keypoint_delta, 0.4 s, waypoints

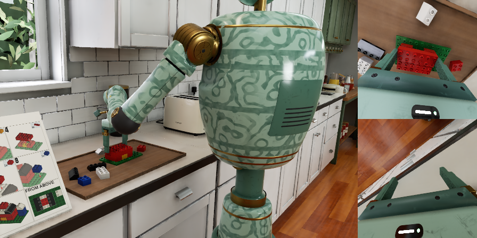R 366 389 1617, 0 100 0, -86 0 -50, 110. L -244 408 1248, 0 100 1, 54 -1 84, 94. Base. Camera 1374, 1 22 98, 100 -4 0

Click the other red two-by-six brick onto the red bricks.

R500499500 L500516500494500492505499509 B500500500
